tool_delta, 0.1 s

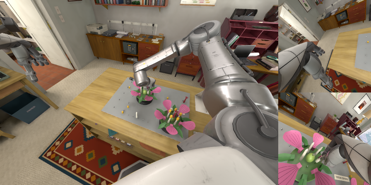R 77 530 535, 7 99 9, 58 -11 80, 0, tips 17 39 134, 18 59 135, 7 49 68, -11 46 60. L -397 211 322, 0 100 0, 42 0 -91, 104, tips 9 10 133, 25 -112 135, 6 -113 135, -11 -113 131. Base. Head -25 47. Camera 694, 0 73 68, 100 0 0

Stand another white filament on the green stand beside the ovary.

R498499503501500500500t502521492i504481492m500499500r500500500 L500500500 B500500500
